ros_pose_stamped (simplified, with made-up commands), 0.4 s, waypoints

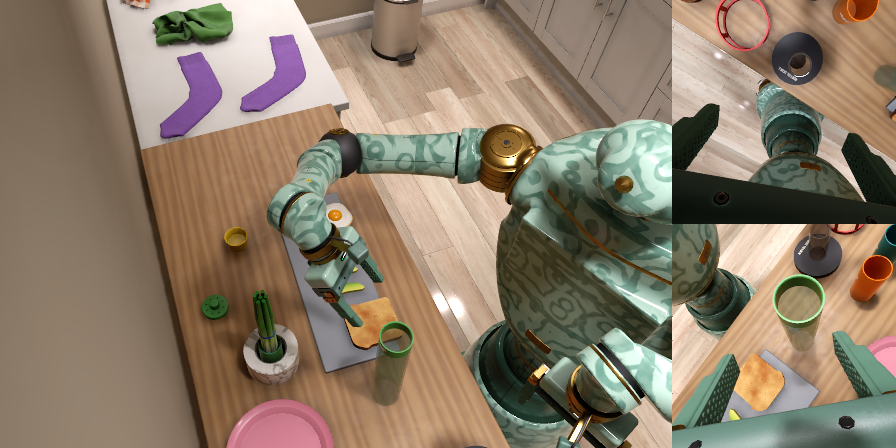R 437 -217 309, -24 54 -80, 90 43 2, 84. L 391 132 364, 0 0 -100, 0 -100 0, 110. Base. Camera 799 119 1196, -39 -44 -81, -76 65 1
right_pose: {position: {x: 0.4371, y: -0.2175, z: 0.3091}, orientation: {x: -0.507, y: -0.803, z: -0.174, w: 0.259}}
right_gripper: {position: 0.0840}
left_pose: {position: {x: 0.3913, y: 0.1321, z: 0.3643}, orientation: {x: 1.000, y: 0.000, z: 0.002, w: 0.001}}
left_gripper: {position: 0.1100}
base: {forward: 0.0000, left: 0.0000, turn_left: 0.000}

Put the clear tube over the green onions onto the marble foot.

right_pose: {position: {x: 0.4442, y: -0.1724, z: 0.3072}, orientation: {x: -0.477, y: -0.821, z: -0.156, w: 0.271}}
left_pose: {position: {x: 0.3910, y: 0.1321, z: 0.3643}, orientation: {x: 1.000, y: 0.000, z: 0.002, w: 0.001}}
